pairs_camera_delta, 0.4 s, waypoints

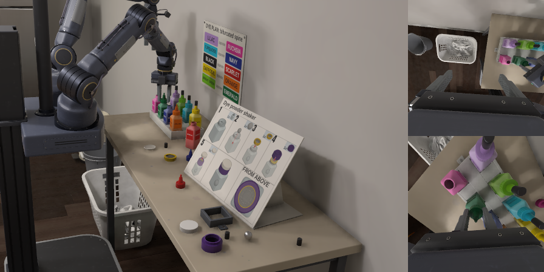R -179 -166 2150, -6 93 36, 98 13 -17, 31. L -259 -434 2297, -6 93 35, 39 35 -85, 110. Base. Camera 1582, 6 -93 -36

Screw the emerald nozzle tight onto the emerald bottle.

R: position x=+0 y=+2 z=+1 rotation rx=-3.4 ry=+47.9 rz=+18.2 grip=-30 | L: position x=+0 y=+0 z=+0 rotation rx=+0.1 ry=+0.0 rz=+0.0 | base forward=+0 left=+0 turn_left=+0.0
